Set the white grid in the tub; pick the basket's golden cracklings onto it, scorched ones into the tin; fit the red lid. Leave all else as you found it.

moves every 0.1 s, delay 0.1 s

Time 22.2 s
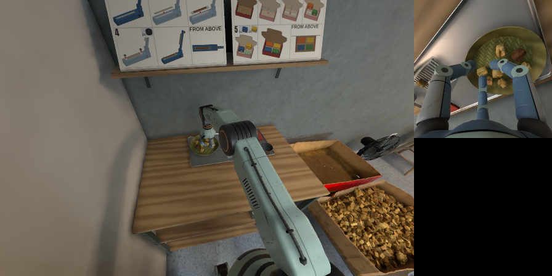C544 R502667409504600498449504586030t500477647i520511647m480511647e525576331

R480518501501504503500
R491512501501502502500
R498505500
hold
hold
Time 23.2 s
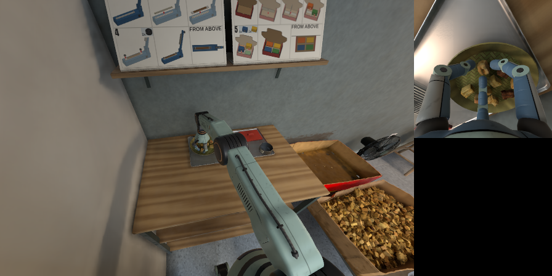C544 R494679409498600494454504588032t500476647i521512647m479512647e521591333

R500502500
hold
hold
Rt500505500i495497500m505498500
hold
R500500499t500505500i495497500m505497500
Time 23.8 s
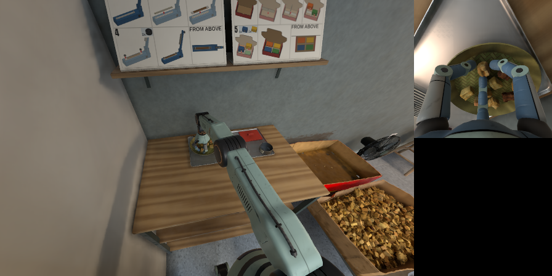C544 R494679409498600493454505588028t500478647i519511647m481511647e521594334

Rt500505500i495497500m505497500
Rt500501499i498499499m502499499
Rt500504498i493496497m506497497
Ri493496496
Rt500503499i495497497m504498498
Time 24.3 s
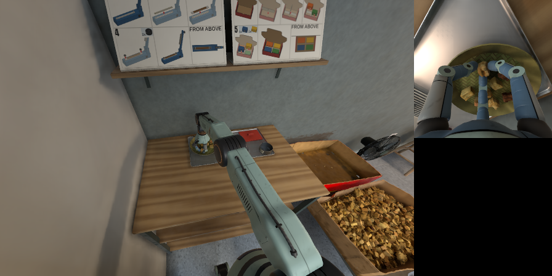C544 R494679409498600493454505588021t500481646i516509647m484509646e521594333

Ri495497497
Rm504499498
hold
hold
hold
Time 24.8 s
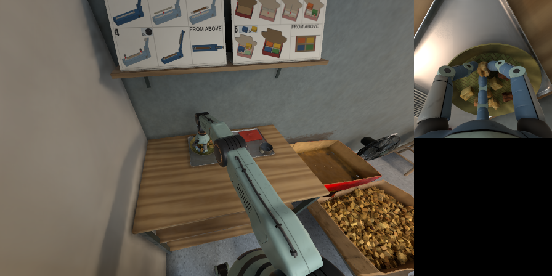C544 R494679409498600493454505588021t500481646i516509647m484509646e521594333

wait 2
R500499500
R500498500
R500497500
R500496500i495496498m505500499
R502492500
R506488500
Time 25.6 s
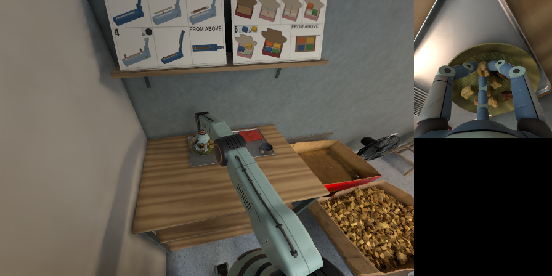C544 R494678409498600493454505588021t500481646i516509647m484509646e521593333

R518482500499504503500
R531479501499509507500
R542479501498512510500i493496497m504499498
R548483500497514512500
R550487501498514512500t500503498
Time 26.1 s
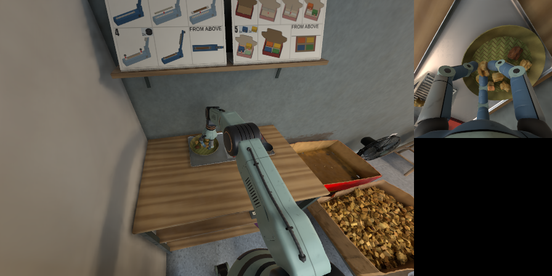C544 R506669409488599493464502593021t500481646i517509647m485510646e531578334

R549489501498515512500
R550491500497515512500i493496496
R551493500497514511500t500503499m505498498
R543498500498511509500i492496496
R534503500499509507500
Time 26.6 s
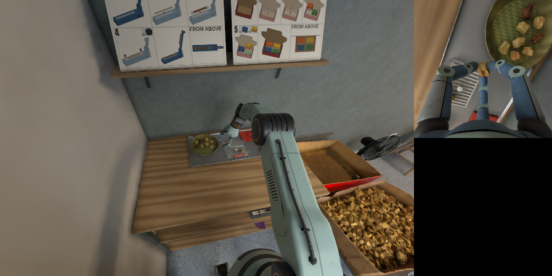C544 R533663409464593495490501600021t500482646i516509646m485509646e552568333

R518504500499505504500
Rt500504499
hold
hold
R500516500501500500500
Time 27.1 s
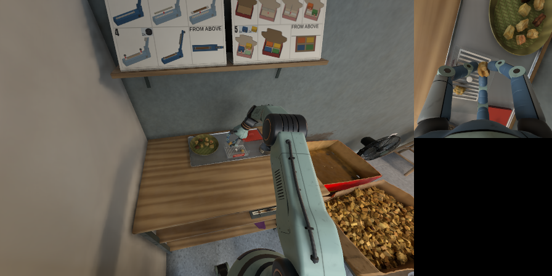C544 R542664409457590497499502600020t500482646i516509646m484509646e559569333

R500531500502500500500
R499532499502500500500
R499525499502500500500
R500513499
R500503500
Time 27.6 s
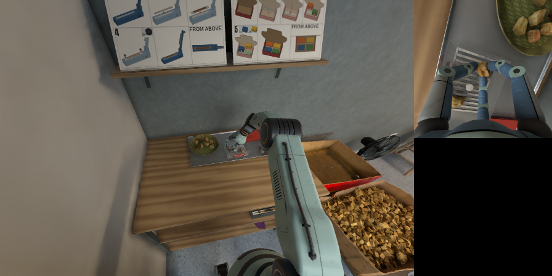C544 R542676408457590500499500600020t500482646i516509646m484509646e559575335

hold
hold
Rt500502499i498498499m501499500
R500499500t500501500i500500501m500499500
R500498500t500498500i502501500m498501500
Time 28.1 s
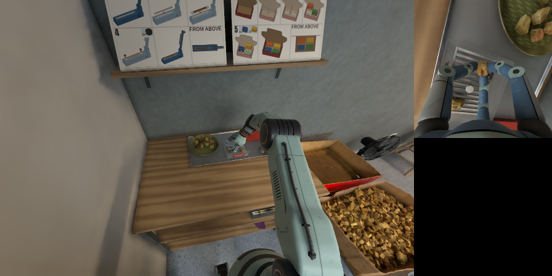C544 R542677409457590500499499600019t500481646i514509646m486509646e559575335

R500495500t500496500i504502500m496502500
R500482500t500496500m496502500
R497469500501499499500m497502500
R484470502502495498500i503501500m497501500
R469478504503489496500t500499500
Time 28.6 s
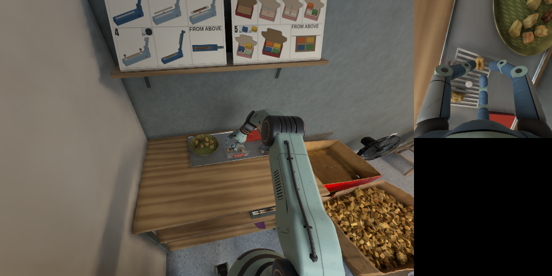C544 R541670409458591501498499600028t500477647i518511646m482511646e558570333

R463489505505485495500m498500501
R463497504506484494500i502500501
R466502503506484494500
R467503503506483494500
R468503504506483494500
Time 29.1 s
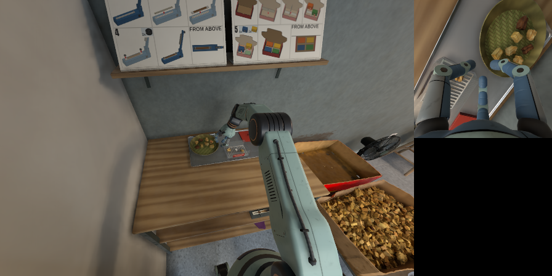C544 R523664411467594499472491595032t500476647i521512647m479512647e546568333

R469504504505483494500
R468505503506483494500
R468504503506483494500
R469504503506483494500
R468506503506483494500
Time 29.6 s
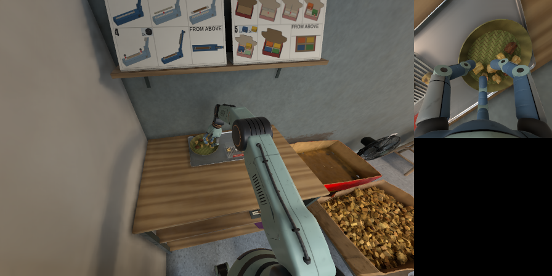C544 R506666413479598500441487579032t500476647i521512647m479512647e534574333

R465506504506483494500
R465507504506484494500
R471511503505487495500
R478514502504491497500
R488510501502495499500
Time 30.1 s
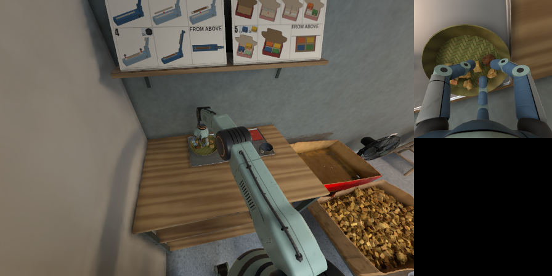C544 R489670415489599505418488557032t500476647i521512647m479512647e522584332

hold
hold
R500500500
R500502500t500497500i502502500m497502500
R500508500500502500500
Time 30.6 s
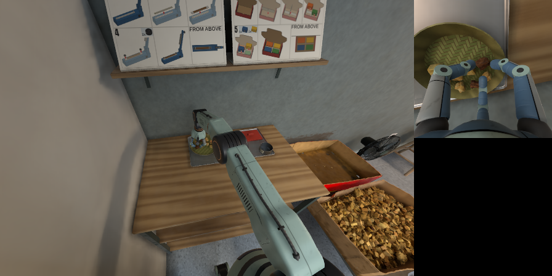C544 R486673416490599507416488553032t500476647i521512647m479512647e520588332

R501514500499504500500
R501514501499504500500
R502512501500503500500
R501506500
hold
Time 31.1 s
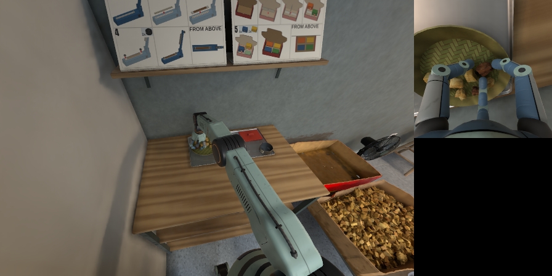C544 R486679416490599506419488557038t500473647i523514647m476514647e520592333

hold
hold
Rt500505500i495497500m505497500
R500501500
Rt500505500i495497500m505497500
Rt500505500i495497500m505497500
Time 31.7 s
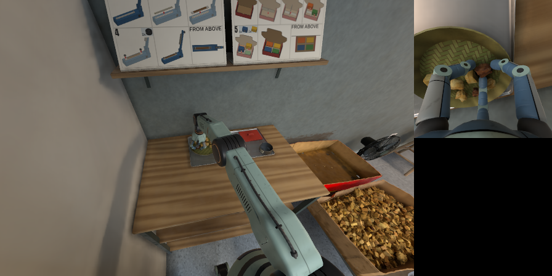C544 R486679416490599507419488557031t500477647i520512647m479512647e520592333

Rt500505500i495497500m505497500
Rt500501499i497498498m503498498
Rt500504498i493496496m507496496
Rt500505497i492495495m508496495
R500499500i494497497m506496497
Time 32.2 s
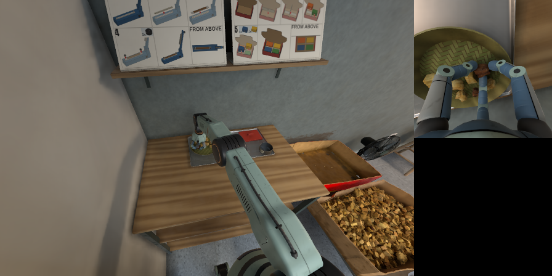C544 R486679416490599507419488557024t500480647i516510647m483510647e520592333

Ri498499499
R500498501i501500501m503495499
R500497501t500504499i498499500m502495499
R500494500t500503499i499499499m501495499
R501490499t500502499i501500500m500496499
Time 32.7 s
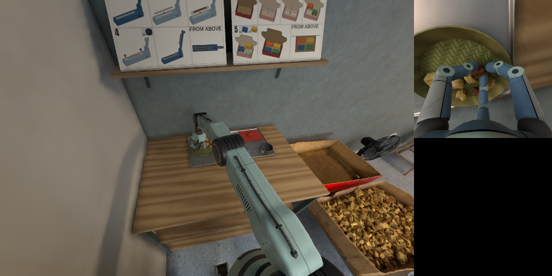C544 R486678416490599507419488557017t500481646i512507645m486510646e520592333

R506482499500501500500
R515473499500502500500i501501501
R528470500501504499500m501497499
R541476499501506499500
R549484498501507499500
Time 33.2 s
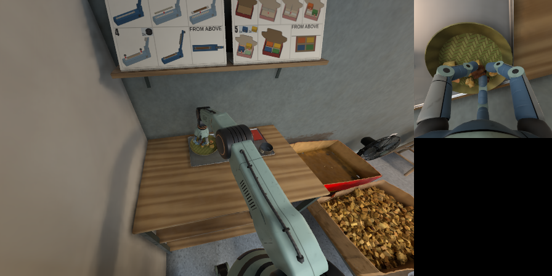C544 R493667416491599508421488560019t500481646i513507645m484509646e523578332

R555491498501509499500
R555496498502509499500
R556498498502509498500
R555499498502510498500
R554499498502510499500
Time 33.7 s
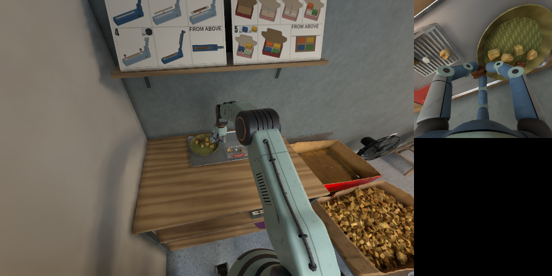C544 R523662414494599512431487571019t500481646i513508645m484509646e537562329

R555499498502510499500
R555499498502510498500
R554499499502510498500
R555499498502510499500
R555499498502509499500
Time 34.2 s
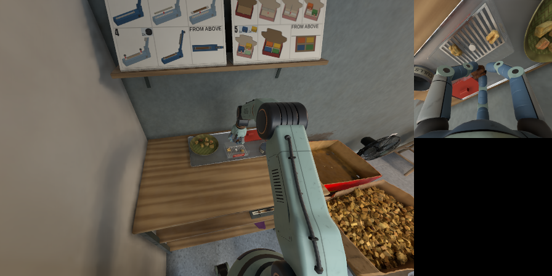C544 R553662413499599517446485583019t500481646i513508645m484509646e551556327

R554499498502509498500
R555499498502510498500
R555500498501509499500
R555502498501509499500
R555506498502509498500
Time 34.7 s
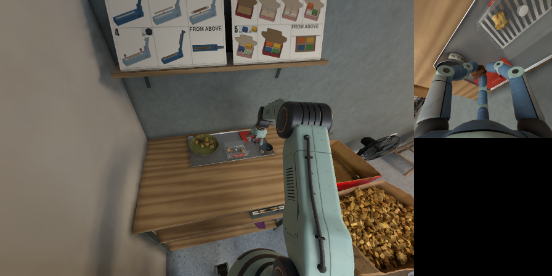C544 R583661412504598520461483590019t500481646i513508645m484509646e565556326

R546512498502507498500
R533518499502505499500
R518516500501504499500
R507508500
hold
